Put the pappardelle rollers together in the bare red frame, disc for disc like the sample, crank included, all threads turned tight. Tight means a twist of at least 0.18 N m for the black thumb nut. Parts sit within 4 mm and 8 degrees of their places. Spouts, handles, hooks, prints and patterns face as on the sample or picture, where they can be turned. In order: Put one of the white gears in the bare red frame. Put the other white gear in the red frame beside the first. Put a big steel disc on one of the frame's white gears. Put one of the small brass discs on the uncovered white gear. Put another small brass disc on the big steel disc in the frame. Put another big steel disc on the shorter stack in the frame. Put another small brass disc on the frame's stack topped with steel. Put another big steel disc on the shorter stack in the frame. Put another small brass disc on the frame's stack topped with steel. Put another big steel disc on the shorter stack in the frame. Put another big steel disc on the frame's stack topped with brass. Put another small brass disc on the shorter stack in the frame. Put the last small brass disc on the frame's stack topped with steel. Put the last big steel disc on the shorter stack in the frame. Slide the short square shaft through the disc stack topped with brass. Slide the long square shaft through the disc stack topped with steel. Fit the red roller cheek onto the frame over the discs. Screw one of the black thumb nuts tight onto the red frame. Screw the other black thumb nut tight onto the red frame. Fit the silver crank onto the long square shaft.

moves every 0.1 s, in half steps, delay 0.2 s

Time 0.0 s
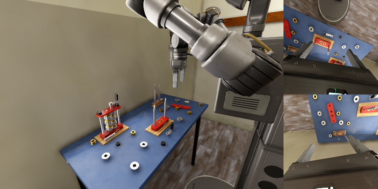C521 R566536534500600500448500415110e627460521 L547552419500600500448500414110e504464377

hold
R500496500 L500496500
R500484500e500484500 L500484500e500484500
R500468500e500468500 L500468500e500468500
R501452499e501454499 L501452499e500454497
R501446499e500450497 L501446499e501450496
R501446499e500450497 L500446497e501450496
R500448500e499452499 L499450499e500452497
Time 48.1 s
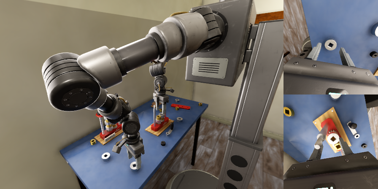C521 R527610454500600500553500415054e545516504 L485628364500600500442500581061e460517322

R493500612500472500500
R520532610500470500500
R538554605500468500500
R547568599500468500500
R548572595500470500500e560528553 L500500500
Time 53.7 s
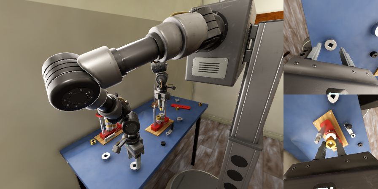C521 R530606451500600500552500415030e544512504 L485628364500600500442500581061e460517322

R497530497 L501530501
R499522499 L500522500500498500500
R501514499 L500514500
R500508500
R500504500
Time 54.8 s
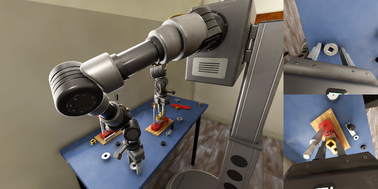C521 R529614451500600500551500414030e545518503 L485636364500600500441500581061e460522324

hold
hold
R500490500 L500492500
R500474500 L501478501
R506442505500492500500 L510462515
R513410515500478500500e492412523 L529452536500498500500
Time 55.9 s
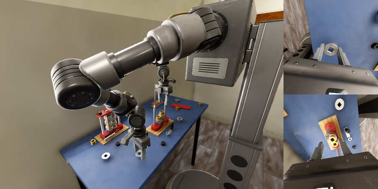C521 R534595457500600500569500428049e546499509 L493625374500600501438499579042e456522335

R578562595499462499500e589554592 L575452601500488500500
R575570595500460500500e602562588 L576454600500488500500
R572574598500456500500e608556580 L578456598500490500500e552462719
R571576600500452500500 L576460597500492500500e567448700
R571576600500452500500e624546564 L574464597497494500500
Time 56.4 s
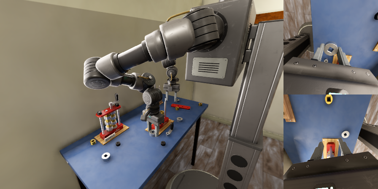C521 R552604479500600499591500459049e565506532 L512613399500600500431500573042e456524384

R563574587501458501500e625554552 L566468599499492499500
R551568568501468501500e611560534 L555470599500486500500e565444603
R534556543501480501500e574546515 L528478598501476499500e544442567
R515538522501490501500e535528503 L497484596501464499500e519452532
R502520504e508514497 L471496583501458499500
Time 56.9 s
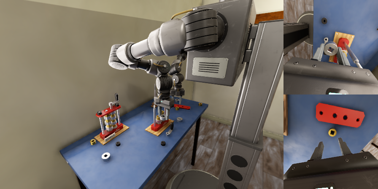C521 R569623502500600499600500494049e594518546 L529605424500600499426500567042e473513423

Re501510496 L456508561501460499500
L460514537501470501500
L476516516501484501500
R501498501500500500500 L495512506
hold
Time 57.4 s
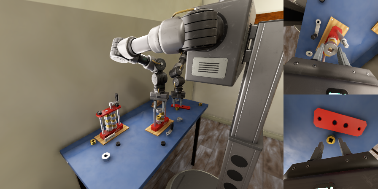C521 R571629504500600500600500498049e599523546 L523605442500600499409500542042e473507424

R500500500 L501500499500500500500
hold
hold
hold
hold
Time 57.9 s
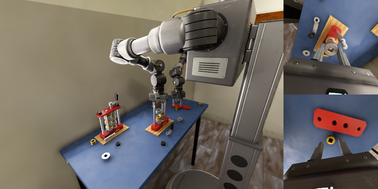C521 R571628505500600500600500498049e599523546 L522606443500600500408500539042e473508424

hold
R500512500 L499512501
R499524499 L499526501
R500532497500502500500 L501532501
R500530500 L501528501
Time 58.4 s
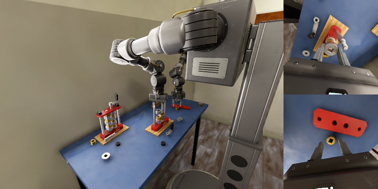C521 R571630505500600500600500498049e599523546 L522608443500600500408500540042e473509424

R503522500 L503520500
R500514500 L501514501
L501508501
R500502500
L500500500
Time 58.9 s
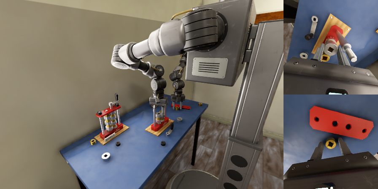C521 R571636504500600500600500498049e600528544 L523614443500600500408500539042e474514423

hold
hold
R500500500500500500471 L500502500500500500519
hold
hold
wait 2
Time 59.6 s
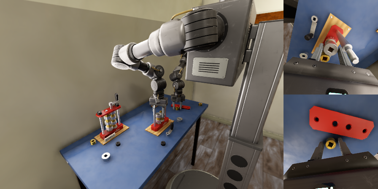C521 R571636504500600500600500497033e600528544 L523615443500600500408500540061e474515423

hold
R500492500 L500490500
R500478500 L500474500
R487460490 L494456492500502500500
R465448473e450468494 L485446478500506500500
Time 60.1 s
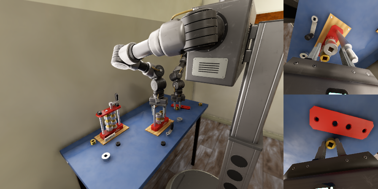C521 R571635504500600500600500498030e600528544 L523613444500600500408500539061e474515423

R439442454 L465452459500512500500
R419442440501498499500 L443472435500518500500e446462441
R407442432 L424494420500516500500
R402442429 L417510416500512500500
R406444431 L413522418499504499500
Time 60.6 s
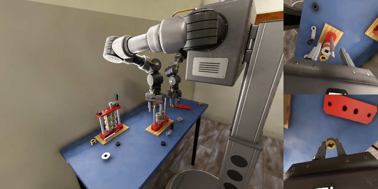C521 R558622495500600500600500498030e587521542 L515603434500600500412500548061e467505417

R407444432 L407530418500498500500
R409446430e412462433 L403534416500494500500
R412450425 L399536418500492500500e466518347
R421454417500502500500 L397536419e479518348
R434458410 L396536421500494500500e490510362
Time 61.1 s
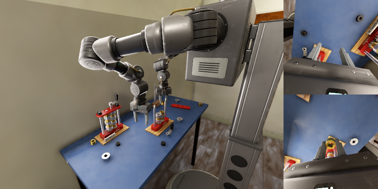C521 R534608478500600500600500498030e562513527 L491610414500600500413500549061e452507385

R455464399499504501500e434464413 L396534421e499502378
R477472390499506501500e438468408 L396532424501496501500e506494398
R494482395500508500500 L396532424501496501500e513506402
R505496411500506500500 L394534422500494503500e516512413
R507508440499504499500 L407534429499494501500
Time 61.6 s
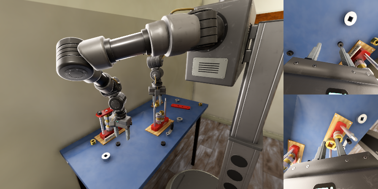C521 R522600453500600500600500494030e544505506 L465619394500600500410500545061e449509352

R505514474 L429534447
R503512497 L452528469500498500500
L478524485
R501502501 L494514497
hold
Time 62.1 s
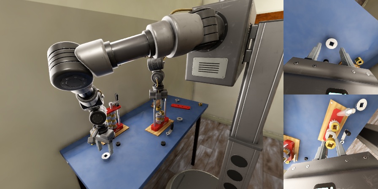C521 R523602443501600500600499492030e540507495 L446627380501600500409501542061e452512339

hold
R500498500
hold
hold
L500500500
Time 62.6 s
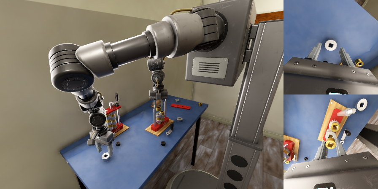C521 R523602443500600500600500492030e540508495 L446629380500600500409500541061e452513339

hold
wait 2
R500512503
R502524504
R502532504
R501530501
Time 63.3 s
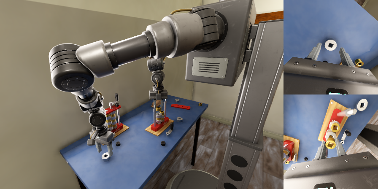C521 R523603443501600500600499492030e540508495 L446629380500600500409500541061e452513339

R501522501
R501514501501500501500
R501508501
hold
R500502500
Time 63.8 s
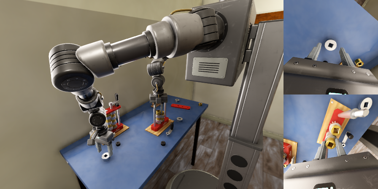C521 R523609444500600500600500492030e541513495 L446629380500600500409500541061e452513339

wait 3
R503500500500500500530
hold
hold
R500500500
hold
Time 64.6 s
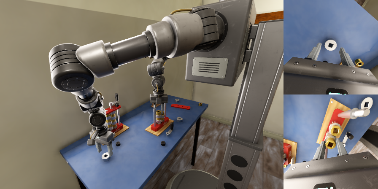C521 R523610444500600500600500492043e541514495 L446629380500600500409500541061e452513339

hold
R500498500
R500484500
R503470500500502500500
R517458502500506500500
R537456505500512500500
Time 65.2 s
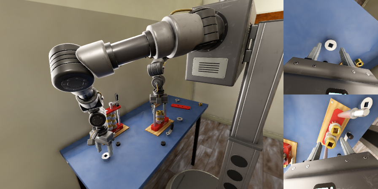C521 R523609444500600500600500492060e541513495 L446629380500600500409500541061e452513339

R567468508500518500500e505472524
R592490510500526500500e505478521
R611510517500530500500e511502524
R615526521499534499500e519532526
R603548531499532499500
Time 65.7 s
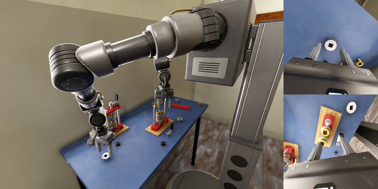C521 R535601445499600500598501480060e541507499 L446629380500600500409500541061e452513339

R586570546500532497500
R571584556501530499500
R557588556500526500500e575588563
R538578544500518500500
R525564529500512500500
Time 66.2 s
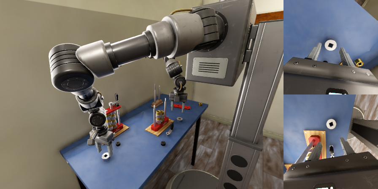C521 R558614454500600500589500454060e550521509 L446629380500600500409500541061e452513339

R510540512
R503524503
hold
hold
R500500500
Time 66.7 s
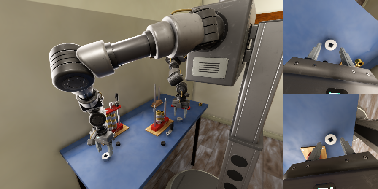C521 R564628460500600500584500445060e562533517 L446628380500600500409500541061e452513339

hold
hold
hold
R500512500500502500500
R499526501500504500500
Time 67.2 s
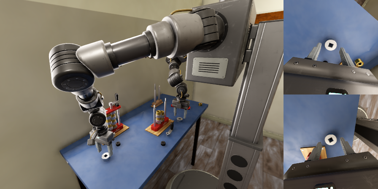C521 R564628460500600500584500446060e562534517 L446629380500600500409500541061e452513339

R501534501
R501530501
R500522500
R500514500
hold
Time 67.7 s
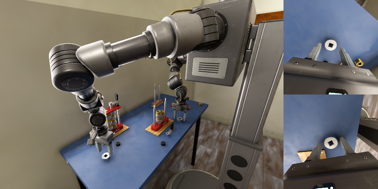C521 R564635461500600500583500444060e564538516 L446629380500600500409500541061e452513339

hold
R500500500
hold
hold
R500500500500500500471
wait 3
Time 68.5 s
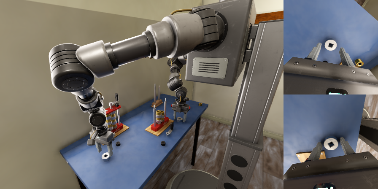C521 R564636461500600500583500444059e565539516 L446629380500600500409500541061e452513339

hold
hold
R500490500
R500476500
R491450489500502500500
R478424474500506500500e446446476
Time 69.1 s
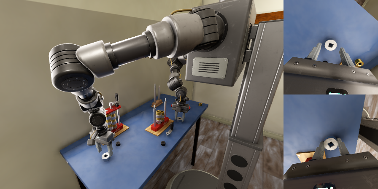C521 R564635461500600500583500444042e565539516 L446629380500600500409500541061e452513339

R463402457500508500500
R452392443501510499500e412408439
R440398441501512499500e415396430
R426410447500512500500e433400440
R411428469500510500500e461418466
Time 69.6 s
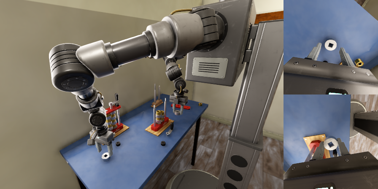C521 R556614452500600500579500439042e552525509 L446629380500600500409500541061e452513339

R399446493499510499500e483438492
R404466517500510500500e496456510
R423484532499510501500e505474518
R451498531
R476510519
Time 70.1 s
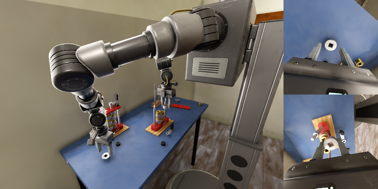C521 R534600448501600500573500432042e542506502 L446629380500600500409500541061e452513339

R495512506
hold
hold
hold
hold
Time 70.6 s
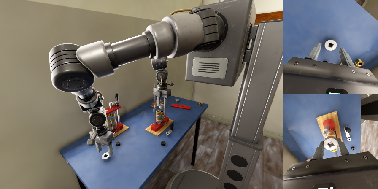C521 R529602452500600500572500431042e543506504 L446629380500600500409500541061e452513339

hold
R500510500500502500500 L501512501
R500524500 L500526500
R501532499 L500532500500498500500
R500528497 L500530500
R499520499 L500522500
R500514497 L503514500
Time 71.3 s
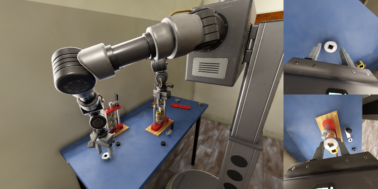C521 R529606451500600500572500430042e544509503 L446633380500600500409500541061e453516341

R501508499
R501504499
hold
hold
R500500500500500500512 L500500500500500500471
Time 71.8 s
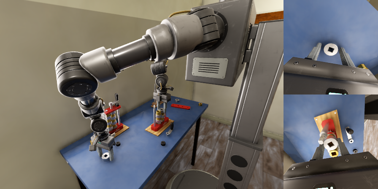C521 R529609451500600500572500430042e544512503 L446636380500600500409500541061e453518342

hold
hold
hold
hold
hold
R501498501 L500496500
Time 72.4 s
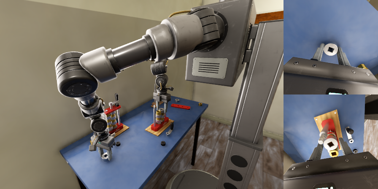C521 R529609451500600500572500430054e544512503 L446636380500600500409500541042e453518342

R501482501 L501482501
R503468503 L504466507
R515462517 L523448528e492470503
R532472536500502500500 L547438552500502500500e489472520
R551488559500506500500 L567436580500504500500e486474544
R570502574500508500500 L579440597500504500500
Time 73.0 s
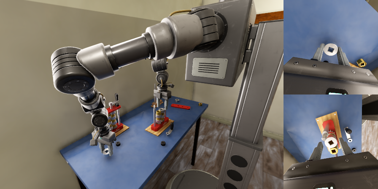C521 R531604453500600500571500430054e544509504 L449629383500600500409500541042e452515341

R584514582500510500500e560508582 L585446599499504501500
R596518582500512500500e570512583 L586446598500504500500
R607522576500516500500e580518584 L588446597500504500500
R617524574500520500500e594526584 L588444597500504500500
R619528572500522500500e604530579 L586444598500504500500
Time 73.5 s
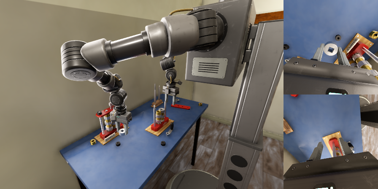C521 R550605471500600500565500424054e557508523 L469615406500600500410500544042e449510358

R619528572500524500500 L586446601499504499500
R621530570500524497500e644538575 L585448602
R618530570500522497500e676544570 L586450601500504500500
R618530573500522500500e698530558 L589452595e549472623
R617528574501522501500e706508544 L596456585500504500500e557454626
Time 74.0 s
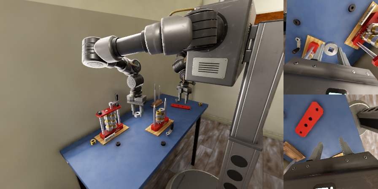C521 R580612489500600500549500413054e585516543 L490602431500600500411500546042e453506389

R618528576501522501500e713490525 L604462559500506500500e563456611
R618530576500520500500e709478502 L607472527500508500500e561474593
R617530574500522500500 L593492494501508499500e544500561
R610530570500520500500 L571510477501506499500
R592530557501518501500e635478462 L539520476
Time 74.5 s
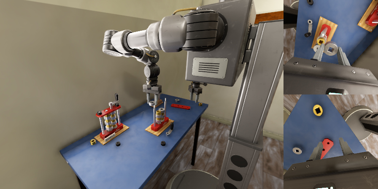C521 R609620508500600499532499405054e636518552 L515593446499600500414500551042e467498418

R571528545501512501500 L514518488
R540526527501508499500 L500512497
R516522512
R501512501
hold
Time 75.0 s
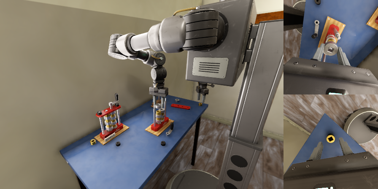C521 R627627519500600500521500402054e665513545 L523597443500600500415500552042e471502423

hold
hold
hold
hold
R499514499499500501495 L500512500
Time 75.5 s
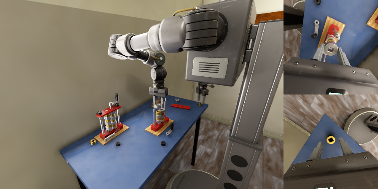C521 R627628519500600500521500402054e664513545 L522597443500600500415500552042e471502423

R500526497 L500524500
R501534499 L500532500
R500530500 L501528501
R500522500 L501522501
R500514500 L501514501
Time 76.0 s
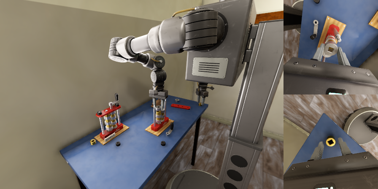C521 R627633519500600500521500402049e663516545 L522602443500600500415500552042e472506423

L501506501
L500502500
L500500500
hold
hold
R500500500500498500471 L500500500500500500512
